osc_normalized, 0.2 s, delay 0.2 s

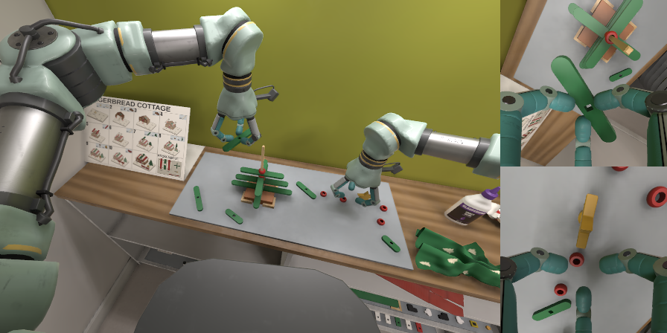R 508 -260 47, 0 1 -100, -95 32 0, 38, tips 0 -27 132, 23 13 132, -23 13 133. L 530 86 222, 3 4 -100, -54 -84 -5, 23, tips 0 21 132, 15 -10 132, -16 -10 131. Base. Camera 106 7 567, 69 7 -72, 11 -99 0

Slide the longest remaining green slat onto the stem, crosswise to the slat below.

[0.000, 0.000, 0.000, 0.000, 0.000, 0.000, 0.47, 0.000, 0.000, 0.000, 0.000, 0.000, 0.000, 0.000, 0.000, 0.000, -0.005, -0.017, -0.048, 0.014, 0.011, 0.108, 0.89, 0.000, 0.000, 0.000, 0.000, 0.000, 0.000, 0.000, 0.000, 0.000, 0.000, 0.000, 0.000]
